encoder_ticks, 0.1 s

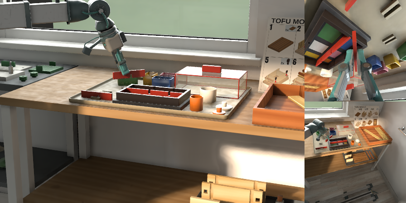R joints 51 92 80 100 3 -70 -8, 514 -559 107, 28 -26 -92, 70 72 0, 5. Torso joints 640. Base. Camera -1052 -1285 467, 90 36 -27, 37 -93 0
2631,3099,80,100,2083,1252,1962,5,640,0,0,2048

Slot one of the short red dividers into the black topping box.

2701,3097,101,121,2204,1211,1621,0,640,0,0,2048
